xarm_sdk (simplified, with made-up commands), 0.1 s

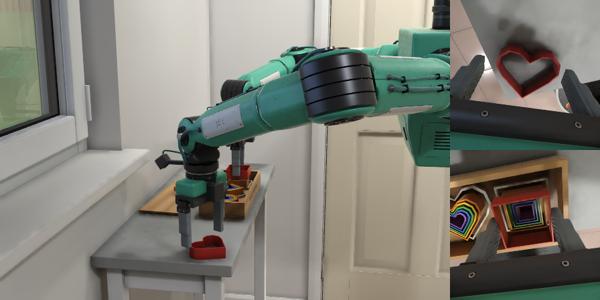R 563 -91 65, 0 -1 -100, 0 -100 1, 60. L 561 348 44, 0 0 -100, -43 -90 0, 94. Base. Camera 296 1447 484, 19 -96 -23, -98 -19 -1
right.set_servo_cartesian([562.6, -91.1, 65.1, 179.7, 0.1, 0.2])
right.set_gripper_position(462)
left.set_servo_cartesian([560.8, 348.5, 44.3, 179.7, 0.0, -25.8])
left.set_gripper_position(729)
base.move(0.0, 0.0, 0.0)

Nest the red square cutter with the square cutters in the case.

right.set_servo_cartesian([562.2, -92.8, 64.2, 179.7, 0.1, 0.2])
right.set_gripper_position(386)
left.set_servo_cartesian([560.3, 346.7, 45.0, 179.7, 0.0, -25.8])
